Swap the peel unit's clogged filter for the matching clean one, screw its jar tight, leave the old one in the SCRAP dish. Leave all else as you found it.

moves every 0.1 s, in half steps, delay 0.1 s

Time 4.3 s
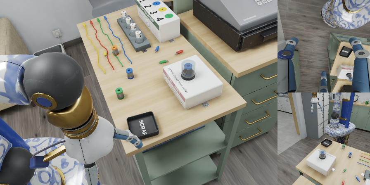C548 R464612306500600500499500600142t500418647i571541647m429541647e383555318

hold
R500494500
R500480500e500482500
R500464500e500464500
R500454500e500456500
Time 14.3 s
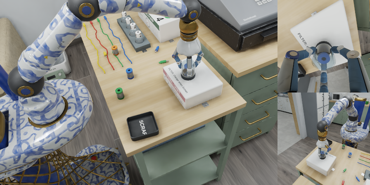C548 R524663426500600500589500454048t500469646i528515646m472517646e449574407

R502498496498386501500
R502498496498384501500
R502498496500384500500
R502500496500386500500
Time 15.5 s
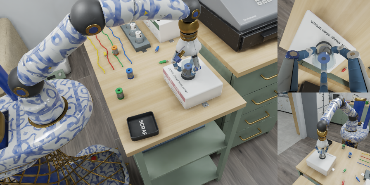C548 R524662426500600500444500583048t500469646i528516646m472517646e453577392

R500500500500386500500
R500500500500388500500
R500500500500394500500e509516476
R500500500500418500500
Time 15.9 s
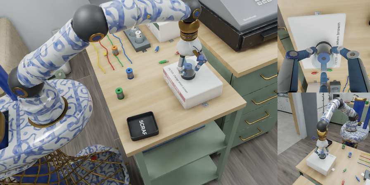C548 R524662426500600500401500510048t500469646i527516646m471517646e455579388

R500500500500444500500
R500500500500472500500
hold
hold
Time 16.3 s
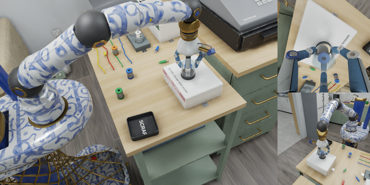C548 R524662426500600500406500465048t500469646i527516646m471517646e456581385

R499500498500502500500t500524490i471484485m529482485
R499500498500504500500t500509498i489494497m511493497
R500500500500504500500t500499500i500501500m500500501
R500500500500508500500t500499500i501501500m499500500
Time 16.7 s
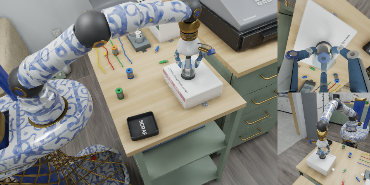C548 R524662426500600500406500467049t500468646i528516646m471517647e456581385

R500502500500524500500t500499500i501501500m499501500
R500502500500544500500t500499500i501501500m499501500
R500500500500572500500t500495500i505503500m496502500
R499498498499596498500t500493500i506504500m494502500
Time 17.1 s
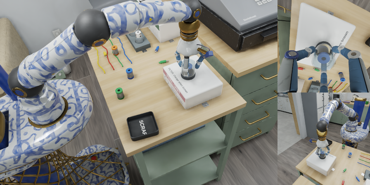C548 R524662426500600501401500485054t500466647i530517647m469519647e456581386

R500498500499608498500i505503500m494502499
R500500500500610500500i502501500m498501499
R500500500500612500500t500499500
R500498500500612500500t500501500m501500500
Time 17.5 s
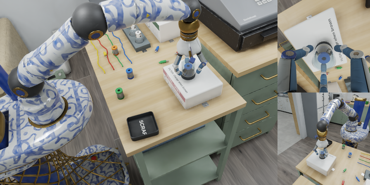C548 R524662426500600500420500560066t500459647i535520647m464521647e454578390

R500498500500612500500
R500500500499612498500
R498500501499612498500
R500498500500610500500
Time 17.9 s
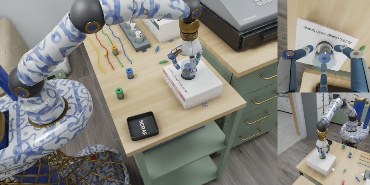C548 R524662426500600500494500600065t500460647i535520647m464521646e452576395

R500498500500610500500
R500500500500614500500
R500500500502612499500
R500498500500612497500
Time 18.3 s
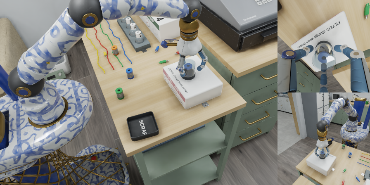C548 R524662426500600500572500570065t500460647i535520647m464521647e451575400

R499498498499612498500
R500500500500612500500
R500500500500610500500e498500514
R500500500500612500500
